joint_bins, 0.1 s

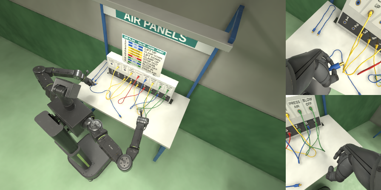R joints 86 104 -82 127 88 -65 84, 395 -374 1051, 9 62 -78, 65 -63 -42, 14, tips 14 21 91, 14 58 91, 6 37 63, -8 34 56, -17 33 50. L joints 64 86 -72 138 74 -54 135, 408 204 1011, 19 -84 -51, -45 -54 71, 2, tips 13 -28 90, 15 -49 91, 6 -38 53, -9 -36 47, -18 -35 42. Torso joints 740. Base. Camera -126 -641 2212, 51 29 -81, 61 -79 10

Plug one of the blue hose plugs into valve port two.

128 128 128 128 128 128 128 45 128 128 128 128 128 128 128 128 128 128 128 128 128 128 128 129 127 131 121 135 127 137 0 128 128 128 128 128 128 128 128 128 128 128 128 128 128 128 128 128 128 128
